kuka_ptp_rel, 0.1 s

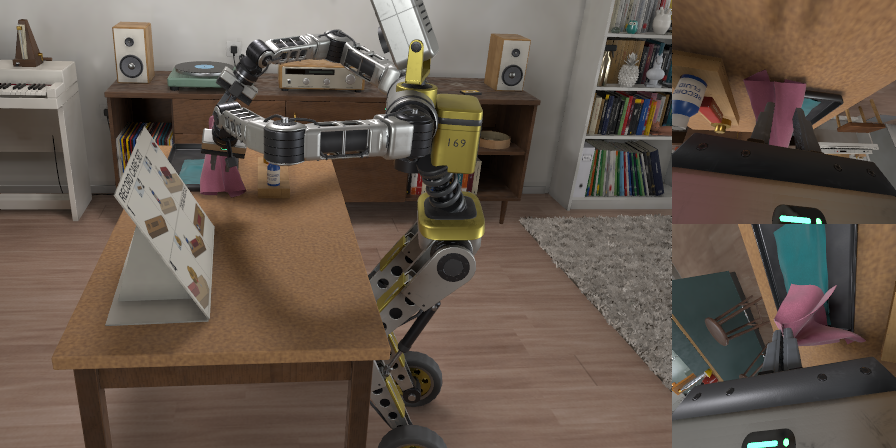R joints 111 36 -103 92 -99 64 -41, 592 -140 205, 57 11 -82, -80 -15 -58, 2. L joints 91 32 -94 89 -84 52 -23, 543 29 107, 26 -52 -81, 96 25 15, 27. Torso joints 334. Base. Camera 99 1614 691, 7 -91 -42, -99 -10 5

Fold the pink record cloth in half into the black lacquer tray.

R: GRIP(3.8)
L: PTP_REL {A1 -2.88, A2 -0.42, A3 1.39, A4 -1.85, A5 2.69, A6 -1.49, A7 -3.45}
L: GRIP(30.0)
